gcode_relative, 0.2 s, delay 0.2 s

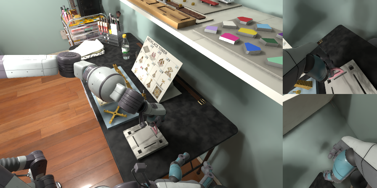R 649 -643 996, 90 30 -30, 32 -95 0, 45, tips 21 26 153, 30 91 154, 6 91 154. L 733 -361 839, 2 8 -100, -98 19 0, 0, tips 22 -48 153, 34 -67 155, 10 -68 155. Base. Camera 372 -719 1540, 44 57 -70, 78 -63 -2

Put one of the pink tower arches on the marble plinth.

T1 G91 G1 X-0.5 Y0.5 Z-0.2 A0.0 B0.0 C0.0 S44.7
T2 G91 G1 X-0.1 Y-0.3 Z-0.2
